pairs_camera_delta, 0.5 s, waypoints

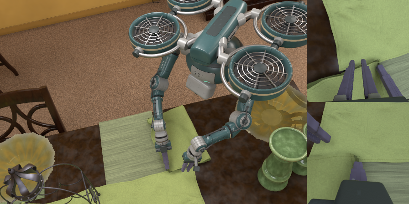R 71 334 1600, 18 95 27, -98 18 1, 0. L 160 336 1541, -18 65 74, -97 0 -23, 16. Camera 1510, -12 -58 -80

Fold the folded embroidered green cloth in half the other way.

R: position x=-2 y=-6 z=+6 rotation rx=+0.1 ry=+0.0 rz=+0.0 | L: position x=+0 y=+0 z=+0
